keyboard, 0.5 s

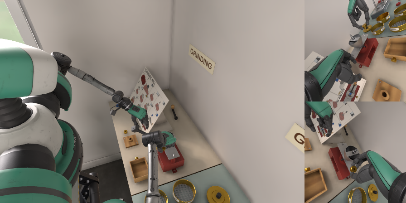R 39 725 525, 1 100 1, 56 -2 83, 17, tips 15 31 124, 24 63 125, 6 62 125, -10 43 56, -22 42 51. L -71 764 701, 17 98 -6, -92 18 35, 25, tips 15 -19 125, 15 -74 125, 6 -43 74, -10 -40 66, -21 -39 59. Base. Camera 906, -1 64 77, 100 2 0

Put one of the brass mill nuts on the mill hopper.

R> d48 f32 w5 e1 x15 L> a1
